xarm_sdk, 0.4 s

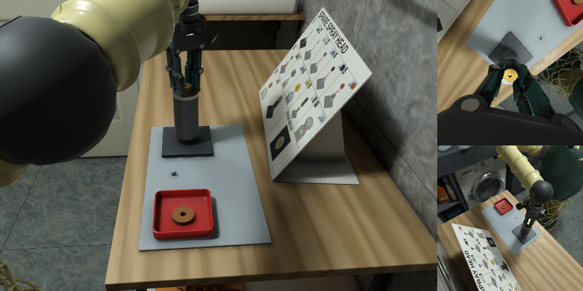R 643 243 172, 0 1 -100, -88 -48 0, 24. Camera 644 -502 540, 8 80 -59, 100 -9 2
arm.set_servo_cartesian([642.9, 242.9, 171.6, -179.8, 0.6, -61.6])
arm.set_gripper_position(185)

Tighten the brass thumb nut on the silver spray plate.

arm.set_servo_cartesian([643.1, 242.8, 172.4, -180.3, 0.2, -112.4])
arm.set_gripper_position(117)
